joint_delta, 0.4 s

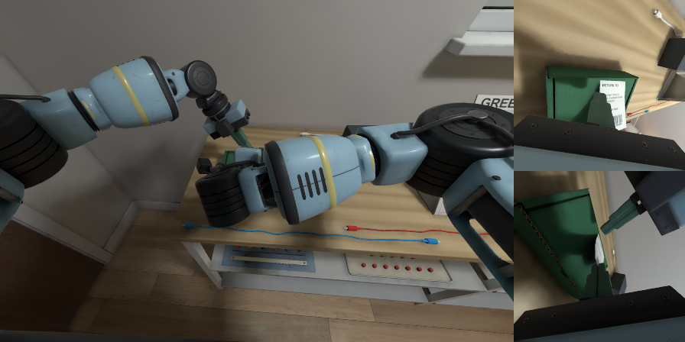R joints 125 4 -102 107 37 -108 19, 547 5 118, 82 -25 -51, 53 -2 85, 0. L joints 125 22 -92 68 115 -69 38, 631 48 106, -2 -50 -86, -4 -86 50, 0. Torso joints 312. Base. Camera 223 3 451, 67 3 -74, 4 -100 0

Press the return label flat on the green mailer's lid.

R508485451500515525554499 L482451489481485533522500 T502 B500500500
